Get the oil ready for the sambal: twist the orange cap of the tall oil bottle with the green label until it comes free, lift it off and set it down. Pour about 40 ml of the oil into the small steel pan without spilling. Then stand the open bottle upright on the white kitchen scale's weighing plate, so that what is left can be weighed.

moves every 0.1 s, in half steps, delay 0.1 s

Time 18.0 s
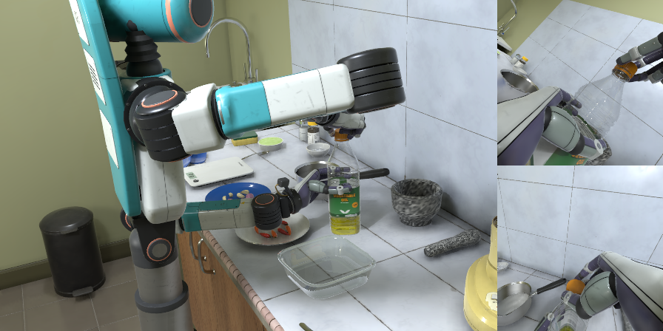C521 R550616599499583555591478534020t531529622i523569623m500559618r492528566l483531557e546556489 L550650601599503484484523404067t529493625i522407622m505415624r483420623l471398598e420655595

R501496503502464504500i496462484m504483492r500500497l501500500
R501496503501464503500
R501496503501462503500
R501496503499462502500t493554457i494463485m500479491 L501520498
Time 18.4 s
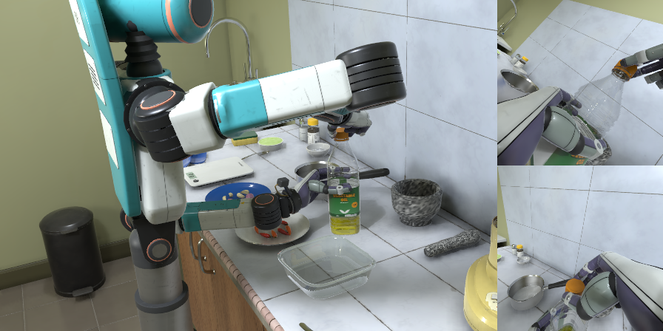C521 R549616599486584553581479555025t527527622i525570623m507565621r492528564l483531556e545553484 L550650601599503484483523404067t529493625i522407622m505415624r483420623l471398598e420655595

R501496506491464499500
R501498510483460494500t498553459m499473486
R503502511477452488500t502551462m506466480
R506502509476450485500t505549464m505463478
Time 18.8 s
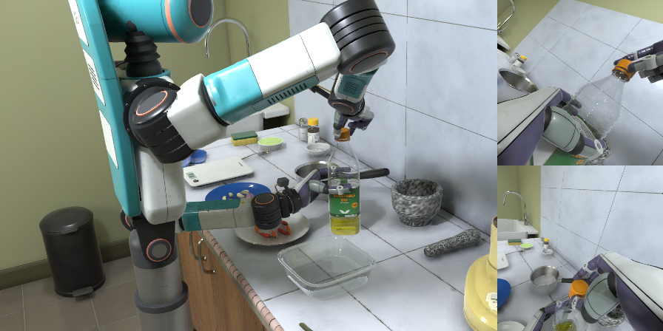C521 R548615599473589537559485579025t511531620i527571623m502573624r492528564l483531556e541538490 L551650601598503482482523404067t529493625i522407622m505415624r483420623l471398598e420655596

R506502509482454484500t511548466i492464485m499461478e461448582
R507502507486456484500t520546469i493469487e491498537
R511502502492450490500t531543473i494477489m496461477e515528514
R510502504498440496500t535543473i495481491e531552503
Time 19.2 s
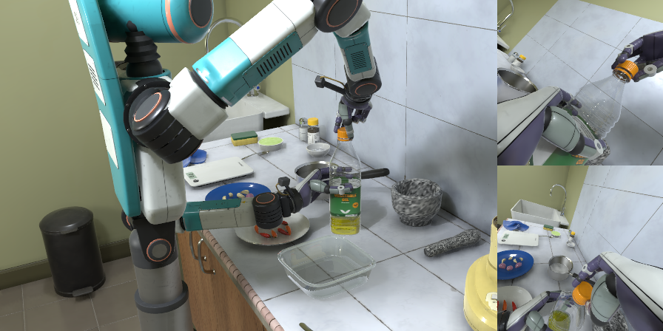C521 R548615600474595514524493597012t487536613i524555620m509571624r492528564l483531556e531523509 L551650600598504482482523405067t529493625i523407622m505415624r483420623l471398598e421655596

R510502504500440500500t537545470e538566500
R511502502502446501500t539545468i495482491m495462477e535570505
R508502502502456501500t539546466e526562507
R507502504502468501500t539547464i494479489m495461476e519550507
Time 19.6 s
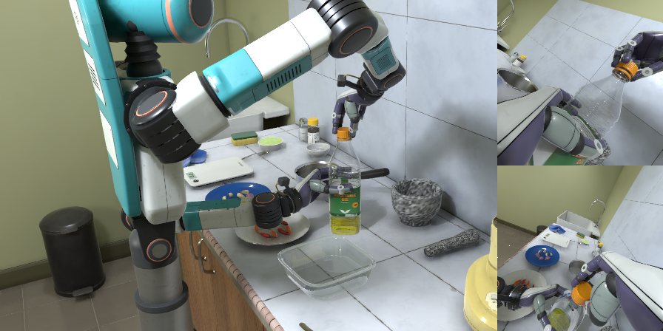C521 R548615599471596500481494598015t489534615i525557621m508571624r492528564l483531556e538534511 L551650601598504482482523404067t529493625i522407622m505414624r483420623l471398598e420655596

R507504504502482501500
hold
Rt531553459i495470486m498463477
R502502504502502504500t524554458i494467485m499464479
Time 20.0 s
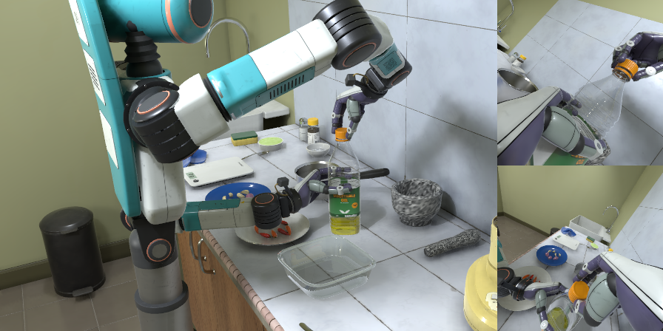C521 R549615599472596497469494595026t509527620i525566623m506570623r492528564l483531556e540540512 L550650600598503482482523405067t529493625i523407622m505415624r483420623l471398598e420655596

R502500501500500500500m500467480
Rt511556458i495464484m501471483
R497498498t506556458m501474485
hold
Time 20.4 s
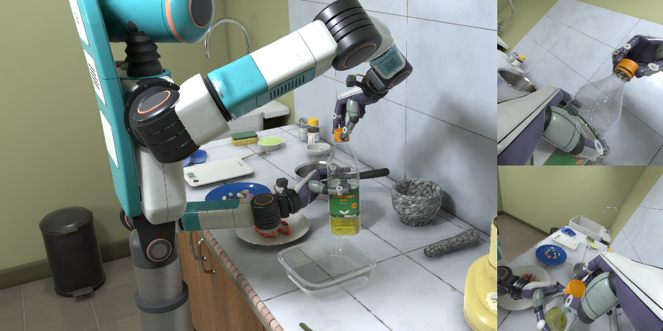C521 R549615600473596497468494595024t526526621i524567623m504563621r492528564l483531556e540541513 L550650600598503481481524405067t529494625i523407622m505415624r483420623l471398598e420655596

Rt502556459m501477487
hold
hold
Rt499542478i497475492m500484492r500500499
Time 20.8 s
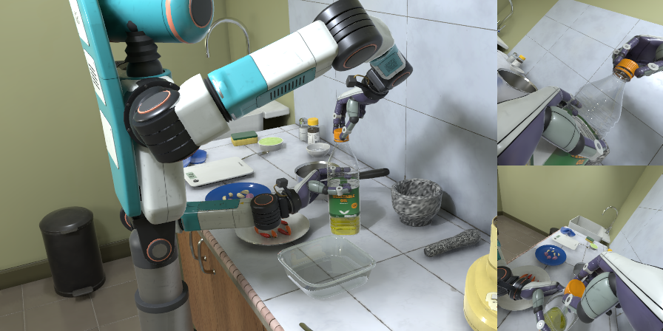C521 R549615600473596498469493595024t526526621i523567623m505563621r492528564l483531556e540541512 L550650600598503481481524405067t529494625i523408622m505415624r483420623l471398598e419655596

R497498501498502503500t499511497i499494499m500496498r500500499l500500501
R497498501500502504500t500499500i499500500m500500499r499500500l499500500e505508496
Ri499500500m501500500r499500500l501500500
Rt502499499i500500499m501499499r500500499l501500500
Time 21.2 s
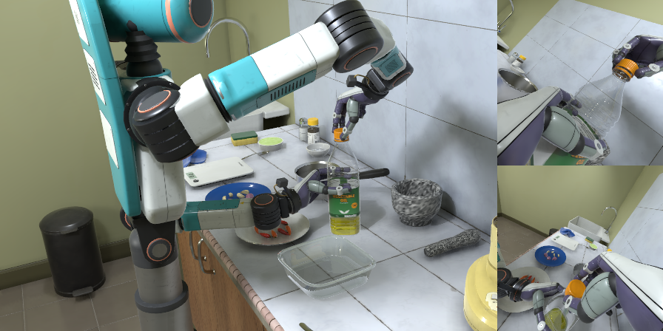C521 R549615600472596498469493595029t525524622i523570623m504566621r492528564l482531556e540541512 L550650600598503482481524405067t529494625i523407622m505415624r483420623l471398598e420655596

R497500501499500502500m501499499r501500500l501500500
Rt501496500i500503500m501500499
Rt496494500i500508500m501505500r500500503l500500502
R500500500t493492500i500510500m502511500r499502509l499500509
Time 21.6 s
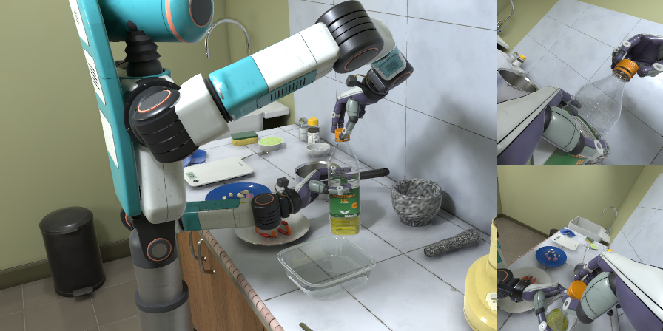C521 R549615600471596498469493595033t526522621i524571623m504570622r493528565l483531556e541542512 L550650600598503482482524405067t529494625i523407622m505415624r483420623l471398598e420655596

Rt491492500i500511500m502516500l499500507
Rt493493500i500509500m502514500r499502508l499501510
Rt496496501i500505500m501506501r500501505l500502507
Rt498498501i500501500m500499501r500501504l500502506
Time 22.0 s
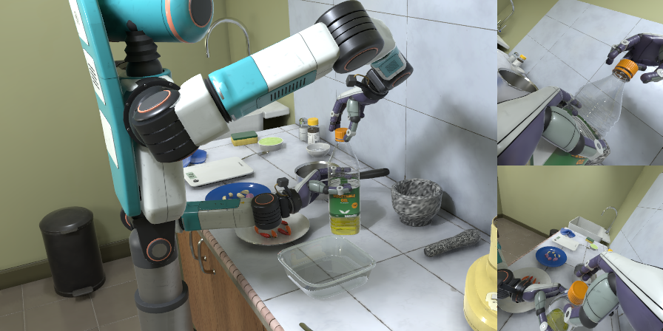C521 R549615599471596498469493595057t517513621i524584623m507586622r491530575l482531566e541542512 L550650600598503482482523405067t529494625i523407622m505415624r483420623l471398598e420655596

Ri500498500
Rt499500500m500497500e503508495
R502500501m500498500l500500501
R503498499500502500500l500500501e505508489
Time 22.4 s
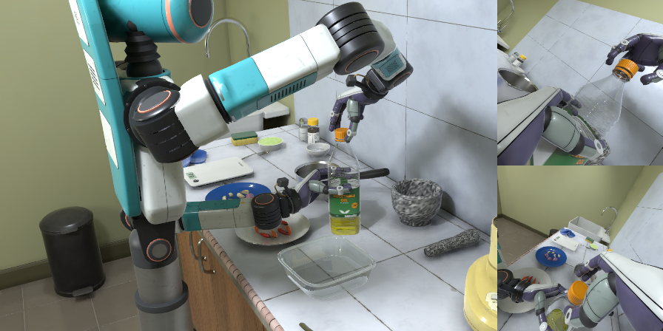C521 R549615600471596498470493595056t515512622i524583623m506584623r492531578l482532570e541542511 L551650600598503482482523405067t529494625i523407622m505415624r483420623l471398598e420655596

R504496498500512504500e507510476
R508498495502524508500
R511496490503538511500
R513492487502550515500
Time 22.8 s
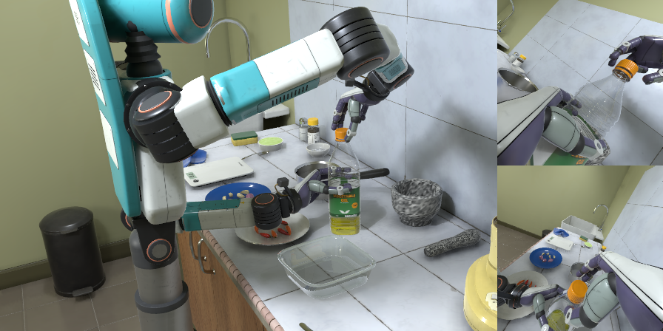C521 R550614599467594503483491598055t515512622i524583623m506583623r492531578l482532570e542544507 L551650600598503482482523405067t529494625i523407622m505415624r483420623l471398598e420655596

R513492482504562521500
R512492481504572524500
R510490480504580524500
R505488480503584525500
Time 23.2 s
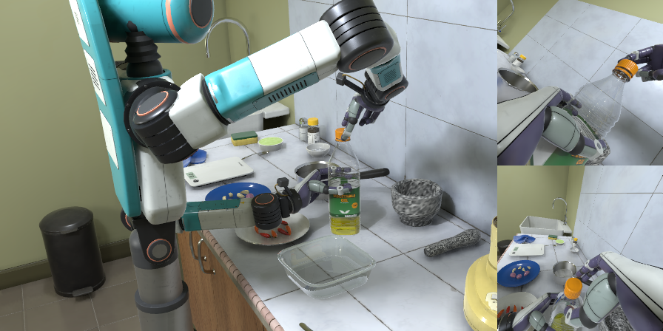C521 R552612596459588524534490593055t515512622i524583623m506583623r492531578l482532570e541538495 L551650600598503482482523405067t529494625i523407622m505415624r483420623l471398598e420655596

R502486482501586524500
R497486489497582520500e458426519
R492488498487570510500e444416557
R489492503475558503500e428412590
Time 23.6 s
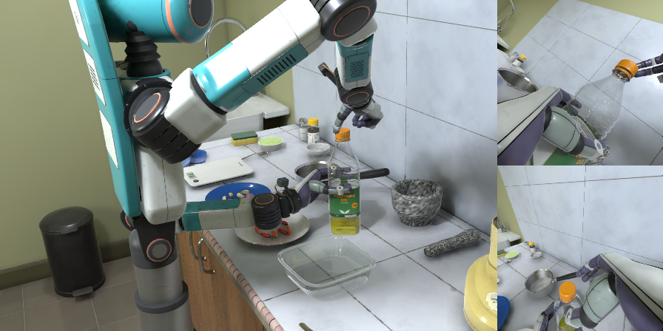C521 R552609593468582548584500554055t515512622i524583623m506583623r492531578l482532570e533523492 L551650600598503482482523405067t529494625i523407622m505415624r483420623l471398598e420655596

R490490508471552498500e418422602
R490490513469548497500e413438606
R491490515469544497500e419458601
R490490520468542499500e448484581
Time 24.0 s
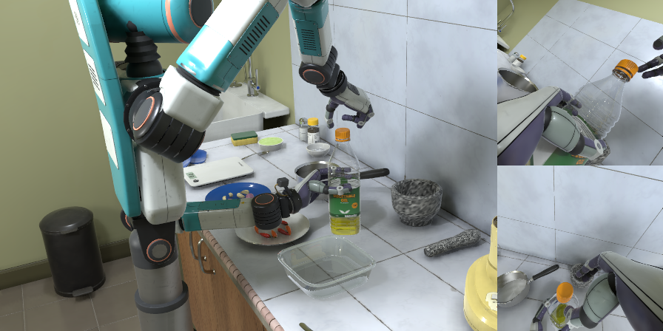C521 R550607593487591539598508516055t515512622i524583623m506583623r492531578l482532570e517507512 L551650600598503482482523405067t529494625i523407622m505415624r483420623l471398598e420655596

R490492524463546499500e486514564
R489494526461550499500e511540566
R490496527463548499500e520552564
R492496525469540500500e520554559
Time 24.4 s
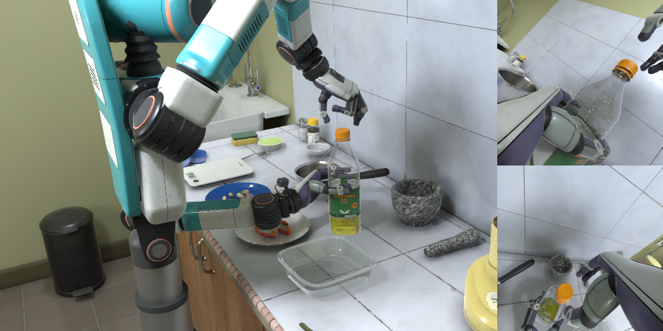C521 R548605596498599515597505476055t515512622i524583623m506583623r492531578l482532570e511508527 L550650600598503482482523405067t529494625i522407622m505415624r483420623l471398598e420655596

R496498518478528501500e518548544
R500500512486518501500e517538527
R500500507491510499500e512524515
R501500506
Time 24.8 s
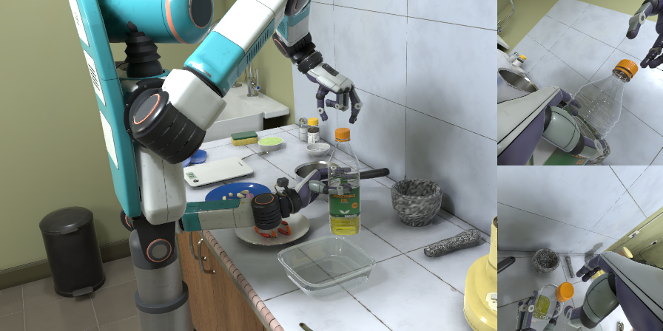C521 R547605599500600500590501457055t515512622i524583623m506583623r492531578l482532570e515518537 L551650600598503482482523405067t529494625i523407622m505415624r483420623l471398598e420655596

hold
hold
R506514501t500501500i500498500m500499500e514514497
R508528502t500504500i500494500m500495500e527530498
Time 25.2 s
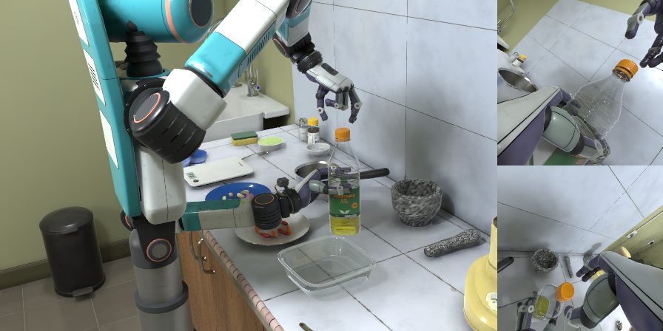C521 R547605599500600500590500457055t515512622i524583623m506583623r492531578l482532570e516520538 L550650600598503482482523405067t529494625i522407622m505415624r483420623l471398598e420655596

R510536504t500505500i500494500e532538498
R509536505i500494500m500495500e529538499
R507532504i500495500m500495500e523534500
R507524504i500496500m500495500e517526499
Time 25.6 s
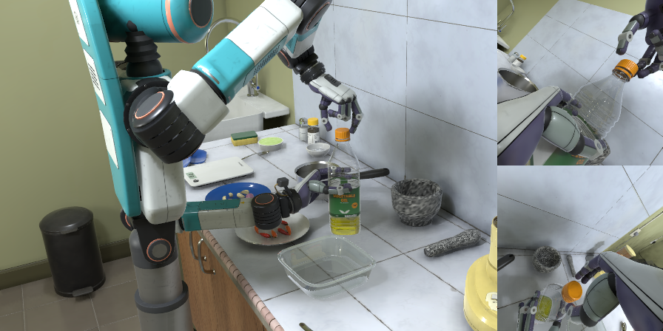C521 R549612600500600500590500457044t515517622i524576623m506577623r492531578l482532570e522527537 L550650600598503482482523405067t529494625i522407622m505415624r483420623l471398598e420655596

R505514503t500502500i500496500m500495500
Rt500503500i500496500m500495500
Rt500504500i500496500m500495500
Rt500505500i500496500m500498500
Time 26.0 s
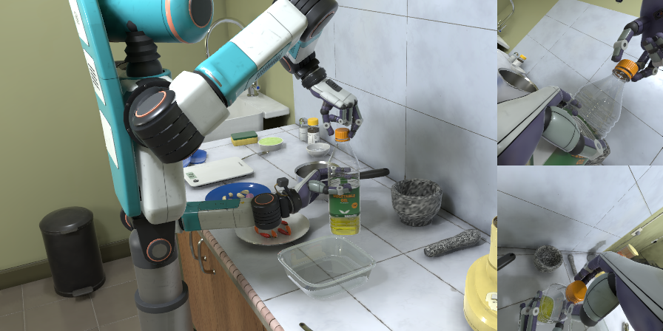C521 R549615600500600500590500457037t515519622i524571623m506571623r492531578l482532570e524531538 L550650600598503482482523405067t529494625i522407622m505415624r483420623l471398598e420655596

Rt500505500i500501500m500500499
Rt500505500m500501500
Rt500501500i500498500m500498500 L499514502
R500502500500496500500t500510497i499492499m500492498r500500498l501500499 L497508501e498500511
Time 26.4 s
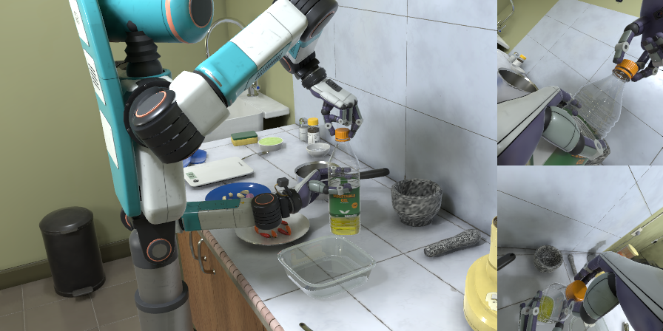C521 R549615600500600500590500457033t515524622i524571623m506572623r492531578l482532570e524531538 L550650600598503482482523405067t529494625i522407622m505415624r483420623l471398598e420655596

R500502500500478500500t501520494i499487498m499486496r500499496l501499496e519508477 L498502499e500498519
R500500500500458500500t502527490i498486497m499485495e540520454 L500498500e502498515
R501500498502438501500r500499496l502499496e551526433 Le500498507
R501500498502422501500t502527490i498486497m500485495r500499496l502500496
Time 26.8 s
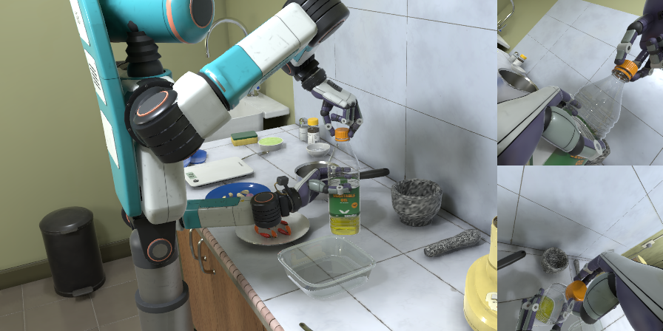C521 R550615600500600500598500478028t516525622i524568623m506569623r492530575l483531566e529533532 L550649600598504482481522404067t527494625i521407622m504415624r482420623l470398598e420655599

R498500499500410500500r500499496l501500496
R497500501500404500500r500499496l501499496 L498500499
R498500499502404501500i498485496r500499496l500499496e526510415
R499500497502406501500t501527490r500499496l500500496
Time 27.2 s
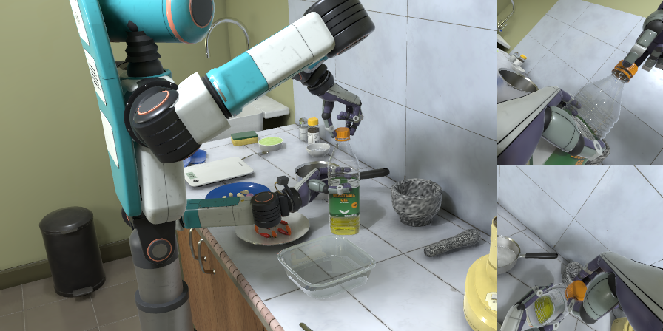C521 R549615601500600499589500546028t516525622i524568623m506569623r492529571l484531561e537535515 L550649600598504482481522404067t527494625i521407622m504415624r482420623l470398598e420655599

R499500497502414501500r500499496
R498500499502422501500i498486497r500499496e513520452 L500500500
R500500500500426500500
R500500500500432500500r500500497l500500499
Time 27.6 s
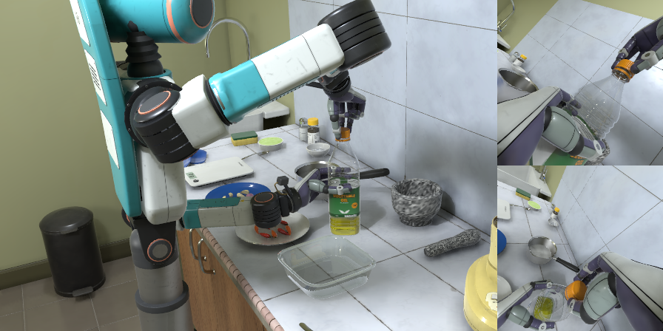C521 R549615600500600500543500590028t516525622i524568623m506569623r492528567l483531558e541539501 L550649600598504482482522404067t527494625i521408622m504415624r482420623l470398598e420655599

R501500498502436501500e521562478
R500500500500432500500e526600481
R500500500500426500500e524622496
R501500498500424500500e512610515
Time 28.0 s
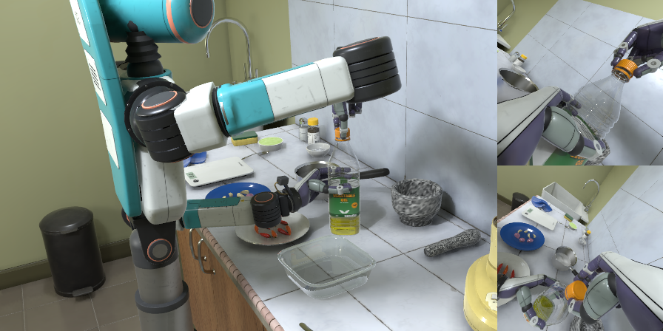C521 R549615600500600500493500600028t516525622i524568623m506569623r492528565l483531556e545553496 L550649600598504482482522404067t527494625i521407622m504415624r482420623l470398598e420655599

R501500498500416500500t501527490r500501498
R501500498500406500500
R500500500501406498500
R500500500499412497500
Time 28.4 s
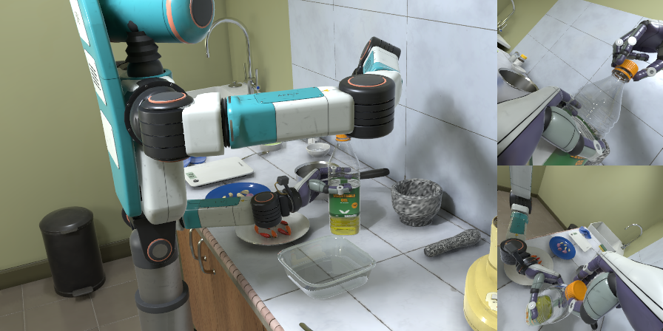C521 R549614600499600500433499574028t515525622i524568623m506569623r492529564l483531556e546571505 L551649600598504482481522404067t527494625i521408622m504415624r482420623l470398598e420655599

R498500499498428499500e481496580
R499500502498446499500
R500494500499468497500
R498490499
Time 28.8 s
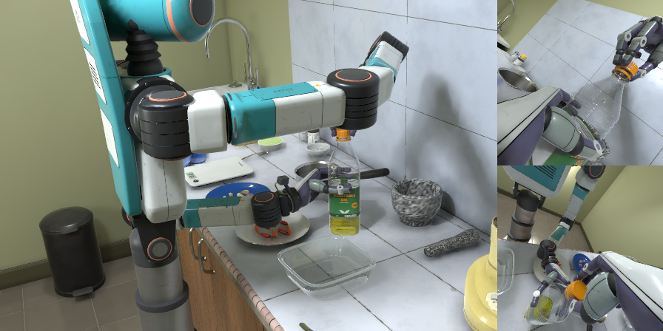C521 R549614600499600501406499534028t515525622i524567623m506569623r492529564l483531556e543572521 L551649600598504482481522404067t527494625i521407622m504415624r482420623l470398598e420654599

R500492500
R499496502
hold
hold
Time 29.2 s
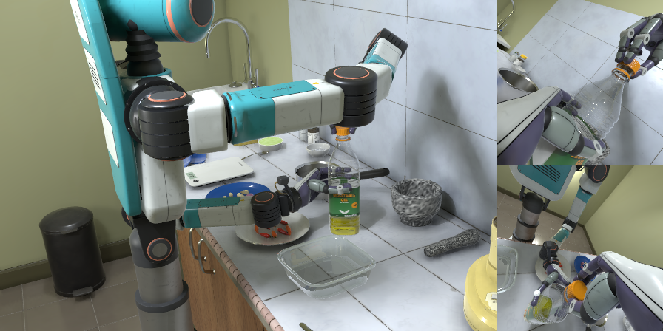C521 R549613600500600500405500532028t515525622i524567623m506569623r492529564l483531556e542571523 L550649600598504482481522404067t527494625i521407622m504415624r482420623l470398598e420654599

hold
hold
R499500497
R498500496
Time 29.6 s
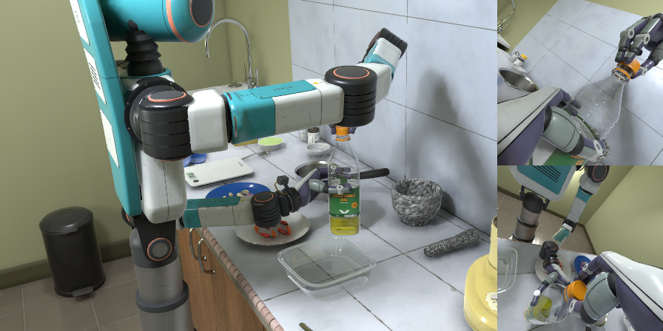C521 R549613600500600500405500532028t515525622i524567623m506569623r492529564l483531556e542571523 L550649600598504482481522404067t527494625i521407622m504415624r482420623l470398598e420654599

hold
hold
R498478499
R502460497500502500500
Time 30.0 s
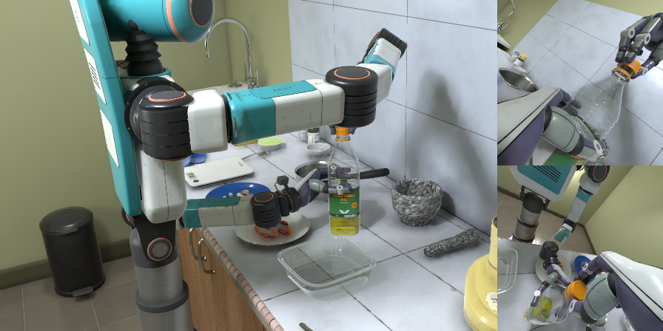C521 R549613599500600500405500532028t515525622i524567623m506569623r492529564l483531556e542571522 L550649600598504482481522404067t527494625i521408622m504415624r482420623l470398598e420654599

R513462487500516500500
R526476474500534500500e516484447 L499498502
R543490456500554500500e520492414 L494484513501498503500
R555502445500568500500e518500391 L485466528504498505500
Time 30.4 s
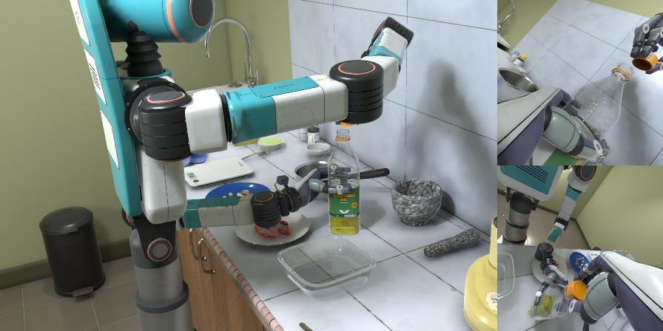C521 R553606595500600500413500549028t515525622i524567623m506569623r492529564l483531556e544567516 L550649601598504482481522404067t527494625i521408622m504415624r482420623l470398598e420655599

R560508441500578500500e512504385 L477442545507496507500
R561518439500584500500e505504385 L471428559509494508500
R551540447502584501500e496506392 L466418571511494509500
R538568460502584501500e492512410 L463418576513492510500
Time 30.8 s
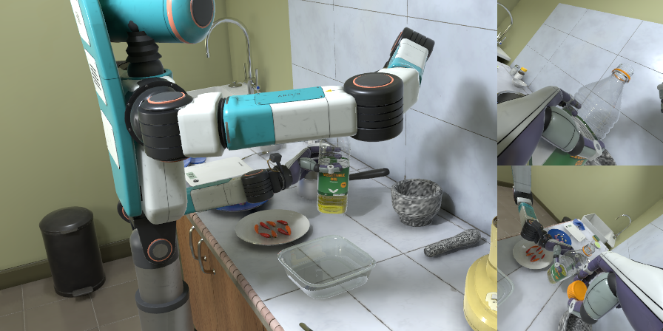C521 R567609582500600500457501590028t515525622i524567623m506569623r492529564l483531556e547568492 L545636612598511486483526405067t527494625i521408622m504415624r482420623l470398598e416653605

R518596478500578500500e491518438 L455428585513492510500
R504616490500572500500e495522466 L451444592514492511500
R499626502500566500500 L453464600516490512500
R498632503500564500500 L455486604515490514500e449444567
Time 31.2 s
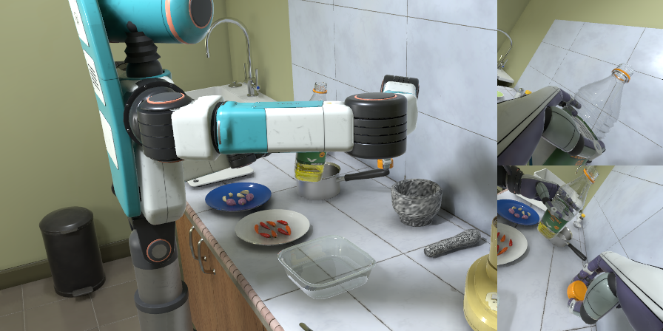C521 R571632578499600500514501599028t515525622i524567623m506569623r492529564l483531556e545571478 L534623632598521494487535407067t527494625i521408622m504415624r482420623l470398598e409645625

R495630504501562498500 L452500602515490514500e444438557
R492626505501560498500e494580525 L449512602518488513500e442442544
R494618506499550497500 L448518604518488513500e446446535
R497606505499536497500 L449518602515490514500e450448528
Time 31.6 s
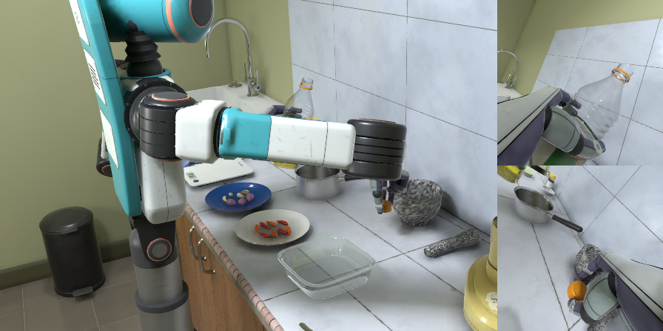C521 R570660579499600500557500582028t515525622i524567623m506569623r492529564l483531556e545583481 L524624656595531504489545411067t527494625i521408622m504415624r482420623l470398598e397632638

R498586503499520497500 L446518603515490514500e454452521
R497566501 L445516600517488515500e460458515
R497544501t503526490i498485496m500485494 L452516590515490514500e470466510
R501526498 L462514577513492510500e480476506
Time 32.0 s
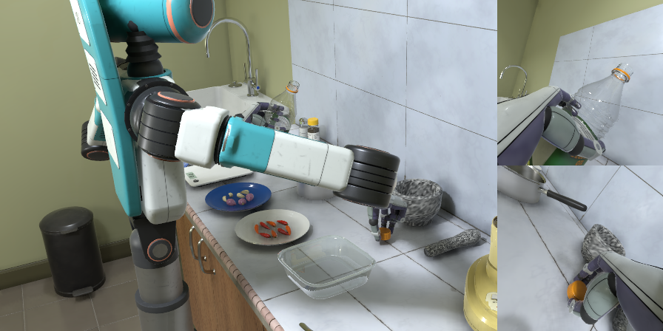C521 R569677579500600500567500575028t515525622i524567623m506569623r492529564l483531556e542596485 L512629678590540515490554416067t527494625i521408622m504415624r482420623l470398598e386621643

R500512500500500500500 L472508558509492508500e488484504
L480504537506494506500e493490503
L490502517e496494502
L497500505502498501500e499498502
